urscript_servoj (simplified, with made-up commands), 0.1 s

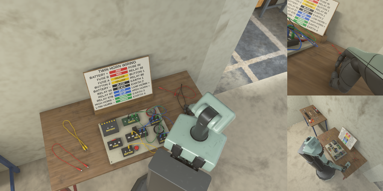R joints 7 4 93 53 -81 -57, 536 139 15, -4 38 -92, 59 75 29, 8, tips 22 37 128, 24 76 130, 8 52 89, -13 48 80. Torso joints 690. Base. Camera -411 11 1574, 49 26 -83, 51 -86 3
servoj([0.1256, 0.0731, 1.6228, 0.9324, -1.4113, -0.9910])
rq_move(236)
set_thumb([0.022, 0.037, 0.128])
set_index([0.024, 0.076, 0.130])
set_middle([0.008, 0.052, 0.089])
set_ring([-0.013, 0.048, 0.080])
set_torso([0.690])
set_base([0.000, 0.000, 0.0000])

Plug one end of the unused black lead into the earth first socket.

servoj([0.1333, 0.0866, 1.5822, 0.9397, -1.3966, -1.0230])
rq_move(234)
set_thumb([0.022, 0.036, 0.128])
set_index([0.024, 0.077, 0.130])
set_middle([0.008, 0.053, 0.089])
set_base([0.000, 0.000, 0.0003])
